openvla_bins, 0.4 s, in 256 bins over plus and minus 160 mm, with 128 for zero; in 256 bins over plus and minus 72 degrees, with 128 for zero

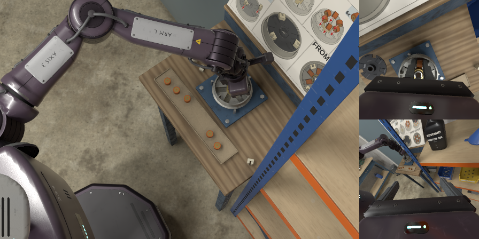R 149 429 886, 16 -68 72, 83 49 27, 110. L 178 -95 1301, 30 24 92, 9 96 -28, 19. Base. Camera 1291, -4 -28 -96

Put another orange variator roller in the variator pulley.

128 128 128 128 128 128 255 128 128 127 128 128 128 67 128 128 128
